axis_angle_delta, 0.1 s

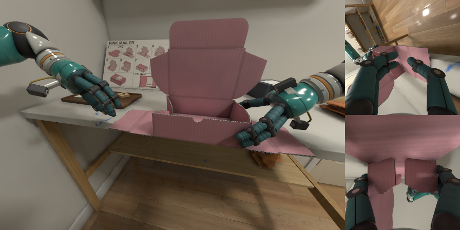R 480 -88 832, 1 81 -58, -100 1 -1, 126, tips 0 -79 143, 12 74 145, -12 78 144. L 424 231 863, -2 -76 -64, 35 60 -72, 19, tips 0 19 145, 12 -18 146, -12 -17 146. Base. Head 12 28. Camera 191 19 988, 86 18 -47, 21 -98 0

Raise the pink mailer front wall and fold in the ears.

right position: 0.0 0.0 -0.2; rotation: -0.26 0.76 -0.59 0.5; gripper: 12.3; thumb: 0.0 1.5 0.5; index: 0.0 -1.7 0.5; middle: 0.0 -0.7 0.3
left position: -0.6 1.3 -0.3; rotation: -0.14 0.75 0.65 8.9; gripper: 2.0; thumb: 0.0 0.0 0.0; index: 0.0 0.0 0.0; middle: 0.0 0.0 0.0
base: 0.0 0.0 0.0
